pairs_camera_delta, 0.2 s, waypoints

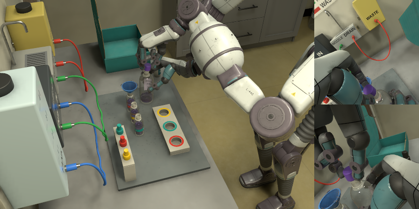R -35 -85 1281, -76 64 14, -40 -63 67, 46, tips 22 23 153, 30 90 155, 6 90 155. L -31 -144 1215, -16 77 61, 95 -6 31, 7, tips 24 -40 153, 23 -80 155, 9 -56 79. Base. Camera 901, -2 -74 -67

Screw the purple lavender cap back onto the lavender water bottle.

R: position x=+0 y=+0 z=+0 grip=-15 thumb thumb_x=+3 thumb_y=+34 thumb_z=-9 index index_x=+0 index_y=-22 index_z=-6 middle middle_x=+0 middle_y=-12 middle_z=-3 | L: position x=-1 y=+2 z=+2 rotation rx=+0.0 ry=+0.0 rz=+0.2 grip=-7 thumb thumb_x=+2 thumb_y=-16 thumb_z=-5 index index_x=+3 index_y=+17 index_z=-5 middle middle_x=+0 middle_y=+0 middle_z=-1 | base forward=+0 left=+0 turn_left=+0.0
